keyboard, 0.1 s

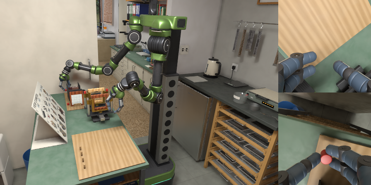R -657 684 1694, 0 100 0, 73 0 68, 8, tips 0 -13 145, 12 10 147, -12 13 148. L -140 566 1087, -23 97 -11, -93 -19 31, 25, tips 0 22 145, 12 -21 147, -12 -21 147. Base. Camera 1605, 2 38 93, 100 -4 0

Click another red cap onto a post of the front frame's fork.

R> d5 r25 s10 q1 x8
